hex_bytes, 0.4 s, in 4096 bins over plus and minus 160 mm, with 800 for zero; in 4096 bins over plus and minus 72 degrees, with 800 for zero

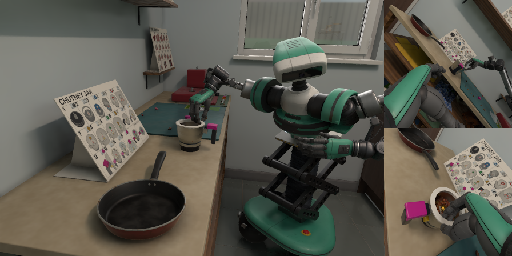R 40 326 1083, -5 100 -4, -81 -7 -58, 9, tips 15 32 124, 23 55 125, 6 57 125, -10 43 56, -22 42 51. L 458 340 938, -54 4 84, 84 -2 54, 96, tips 15 22 118, 21 -115 119, 4 -116 120, -13 -116 117, -28 -112 96. Base. Camera 1244, 1 32 95, 100 -3 0

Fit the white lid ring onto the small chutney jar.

800800800800800800D9B7E877981C7FD86081C80384E81F800800800800800800800800800800800800000800800800800800800800800800800800800800800800800800800
